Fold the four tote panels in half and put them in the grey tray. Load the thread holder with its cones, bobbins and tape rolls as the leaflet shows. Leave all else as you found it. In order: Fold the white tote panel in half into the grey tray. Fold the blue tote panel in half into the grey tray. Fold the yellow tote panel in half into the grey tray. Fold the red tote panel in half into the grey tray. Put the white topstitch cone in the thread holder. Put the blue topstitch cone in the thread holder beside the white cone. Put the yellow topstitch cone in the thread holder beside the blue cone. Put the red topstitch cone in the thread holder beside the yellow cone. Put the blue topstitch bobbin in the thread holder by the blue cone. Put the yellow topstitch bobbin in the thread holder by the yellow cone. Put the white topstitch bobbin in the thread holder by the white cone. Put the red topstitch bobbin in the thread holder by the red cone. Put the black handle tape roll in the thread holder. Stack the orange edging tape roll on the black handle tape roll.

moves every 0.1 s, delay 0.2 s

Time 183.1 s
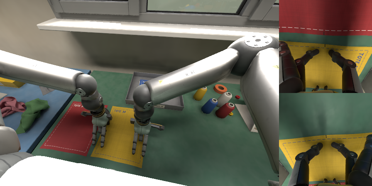C548 R501638302500600500480500402021t500485646i523603629m500524647r477603629e567532309 L452638313500600501520499598024t500517646i523400631m500475647r477398630e388532311

Rt500507499 L500501496t500492499
Rt500507499 Lt500492499
Rt500507499 Lt500492499
Rt500507499 Lt500493499
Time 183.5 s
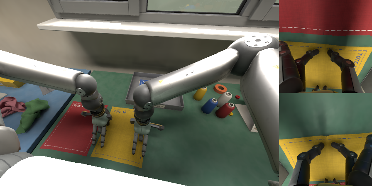C548 R501638302500600500480500402017t500489646i523603629m500524647r477603629e567532309 L452637312500600500520500598019t500512646i523400631m500475647r477398630e388532311

Lt500492499
Rt500506500 Lt500494497i500498498m500507498
Rt500508496i500498502m500487496r500498502 L500502497t500487493i500501500m500521493r500502502
Rt500516491i500494505m500474490r500495505 Lt500480488i500504503m500532486r500505504
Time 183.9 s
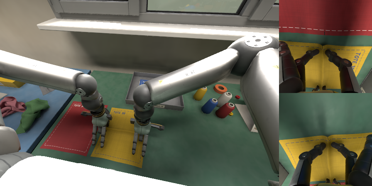C548 R501638302499600500480500402012t500493645i523603629m500523647r477603629e567532309 L452638312500600500520500598013t500506646i523400631m500475647r477398630e388532311

Rt500523486i500494505m500465483r500494505 Lt500480488i500506505m500530486r500508507
Ri500494505m500472486r500494505 Li500505504
R501501498i500494505r500494505 L501501499i500504502r500506505
Ri500493505r500494505 Lt500481489i500503502r500507505
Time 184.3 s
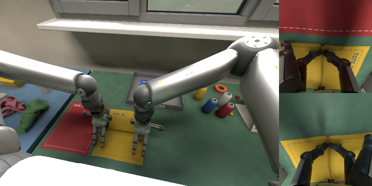C548 R501638302500600500480500402000t500498643i523598633m500515644r477598633e567533309 L452638312500600499521501598000t500501643i523407637m500485644r477403634e388532311

R501502498i500493505r500493505 L500502499r500505503
Ri500493504 Li500506503
Ri500493504 Li500505503
Ri500493504r500496502 Lr500498498
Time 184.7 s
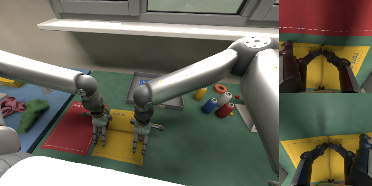C548 R501639302499600500480500402000t500498643i523590639m500515644r477591639e567533309 L452638312500600500521500598000t500501643i523410639m500484644r477413641e388532311

Ri500493504r500496502 Li500505502
Rr500496503 Li500504502
Ri500496502r500495503
Rr500497502 L501501499i500504502
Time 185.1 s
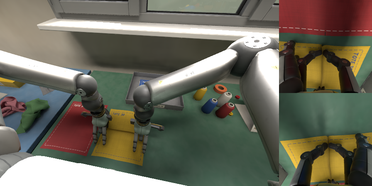C548 R501639302499600500480500402000t500498643i523582643m500515644r477586641e567533309 L452638312500600500521500598000t500501643i523417643m500484644r477416643e388532311

Rr500501499
Ri500498500r500501499 Li500503501
hold
Ri500498500r500498501 L500502499i500501500
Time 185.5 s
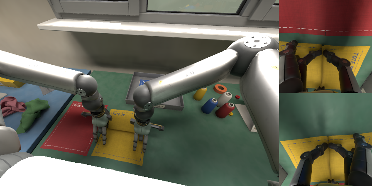C548 R501639302499600500480500402000t500498643i523580645m500515644r477584643e567533309 L452638312500600499521501598000t500501643i523421645m500484644r477416643e388532311

R501501499r500497501
hold
R501502499r500498501 L500501499
Rr500497501
Rr500497501
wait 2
R500497498 L501496499
